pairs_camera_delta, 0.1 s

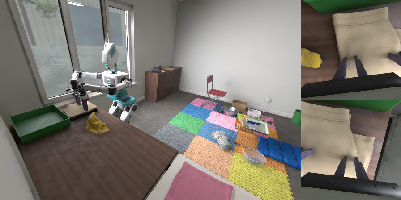R -826 46 1443, -4 91 40, -79 -27 55, 30. L -691 97 1339, -4 91 41, -79 -28 54, 30. Base. Camera 1478, 3 -91 -41

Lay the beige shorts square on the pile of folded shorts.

R: position x=+2 y=+2 z=+5 rotation rx=+0.7 ry=-0.1 rz=-0.2 | L: position x=+2 y=+2 z=+3 rotation rx=+0.3 ry=+0.2 rz=-0.4 | base forward=+0 left=+0 turn_left=+0.0
